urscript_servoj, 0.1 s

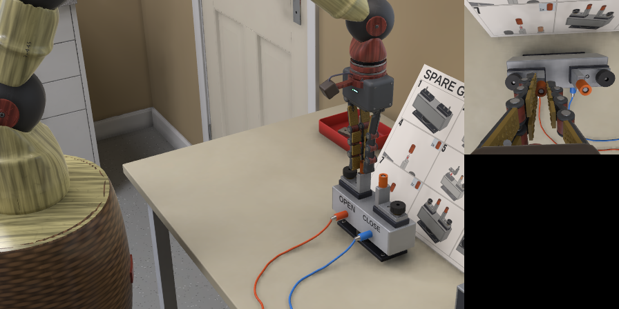R joints -1 23 26 81 0 49 -19, 660 13 159, 0 0 -100, 34 -94 0, 13. Torso joints 245. Base. Camera 308 -1229 871, 7 88 -47, 99 -11 -5
servoj([-0.0168, 0.4014, 0.4602, 1.4157, 0.0062, 0.8635, -0.3334])
rq_move(230)
set_torso([0.245])
set_base([0.000, 0.000, 0.0000])

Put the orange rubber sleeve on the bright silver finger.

servoj([-0.0165, 0.4032, 0.4624, 1.4165, 0.0050, 0.8599, -0.3328])
rq_move(154)
